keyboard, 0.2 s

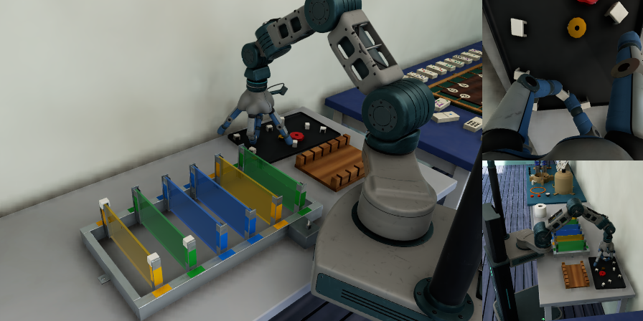R 57 660 1174, 0 100 0, -26 0 -96, 11, tips 0 -15 156, 108 0 151, 0 16 157, -108 0 151. Base. Camera 692, 1 54 84, 100 -2 0

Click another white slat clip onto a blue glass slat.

> r11 s1 x11 index 1 0 -2
